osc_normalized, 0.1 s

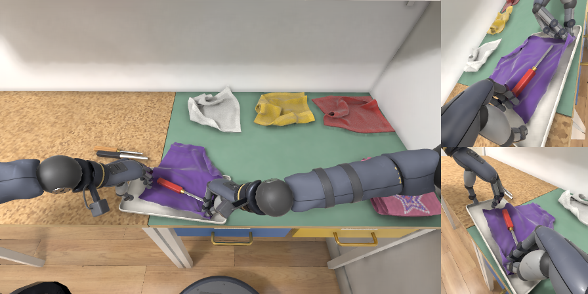R 342 61 843, -27 38 -88, 83 56 0, 0, tips 14 40 125, 21 50 125, 4 48 126, -13 47 122, -28 49 109. L 381 262 847, 0 2 -100, -78 63 2, 41, tips 16 -19 125, 21 -75 126, 4 -75 125, -13 -75 122, -27 -77 110. Base. Head 5 52. Camera 125 7 1401, 61 5 -79, 9 -100 0

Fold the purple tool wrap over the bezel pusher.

[0.000, 0.000, 0.000, 0.000, 0.000, 0.000, 1.00, 0.000, 0.000, 0.000, 0.000, 0.000, 0.000, 0.000, 0.000, 0.000, 0.000, 0.000, 0.000, 0.000, 0.000, 0.000, 0.005, -0.003, -0.015, 0.006, 0.004, -0.103, 0.16, 0.000, 0.000, 0.000, 0.000, 0.000, 0.000, 0.000, 0.000, 0.000, 0.000, 0.000, 0.000, 0.000, 0.000, 0.000, 0.000, 0.000, 0.000, 0.000, 0.000]
